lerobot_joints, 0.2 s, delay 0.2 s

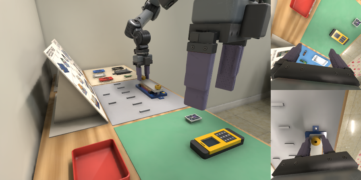R joints -5 40 -33 101 -62 -57 11, 264 -253 51, 0 0 -100, -100 2 0, 39. L joints 21 1 13 83 -5 -101 93, 549 327 216, 5 -3 -100, -98 -18 -4, 94. Torso joints 636. Base. Camera 776 464 311, -50 -79 -35, -83 55 -5
{"right_j1.pos": -4.9, "right_j2.pos": 39.6, "right_j3.pos": -32.6, "right_j4.pos": 101.1, "right_j5.pos": -62.1, "right_j6.pos": -56.6, "right_j7.pos": 10.7, "right_grip.pos": 41, "left_j1.pos": 20.7, "left_j2.pos": 1.2, "left_j3.pos": 12.8, "left_j4.pos": 83.1, "left_j5.pos": -5.0, "left_j6.pos": -101.4, "left_j7.pos": 92.6, "left_grip.pos": 100, "t1.pos": 636.0, "forward.pos": 0.0, "left.pos": 0.0, "turn_left.pos": 0.0}

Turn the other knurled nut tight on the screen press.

{"right_j1.pos": 4.6, "right_j2.pos": 45.9, "right_j3.pos": -47.1, "right_j4.pos": 101.3, "right_j5.pos": -59.6, "right_j6.pos": -50.4, "right_j7.pos": -30.3, "right_grip.pos": 41, "left_j1.pos": 20.7, "left_j2.pos": 1.2, "left_j3.pos": 12.8, "left_j4.pos": 83.1, "left_j5.pos": -5.0, "left_j6.pos": -101.5, "left_j7.pos": 92.5, "left_grip.pos": 100, "t1.pos": 636.0, "forward.pos": 0.0, "left.pos": 0.0, "turn_left.pos": 0.0}
